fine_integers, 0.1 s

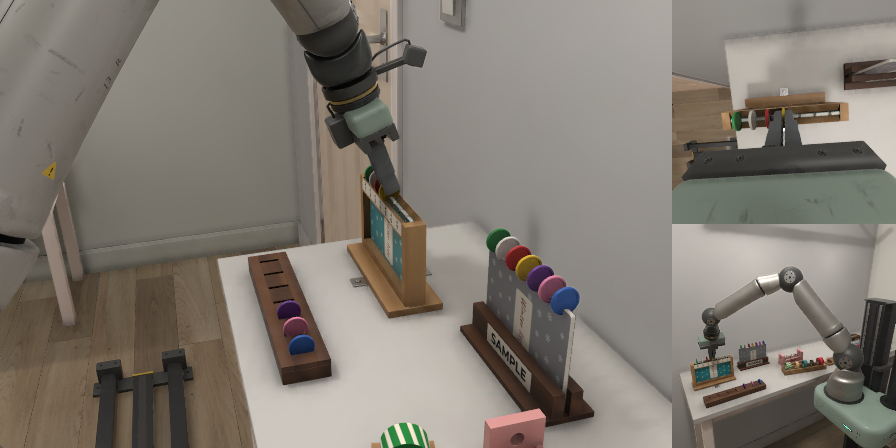R 459 -456 143, 0 -34 -94, -100 0 0, 3. Base. Camera -355 -192 473, 89 -21 -41, -24 -97 -4
45947,-45620,14338,20352,-20319,3526,287,0,0,0

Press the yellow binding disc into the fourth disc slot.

45923,-45567,13477,20356,-20322,3514,0,-1,1,0
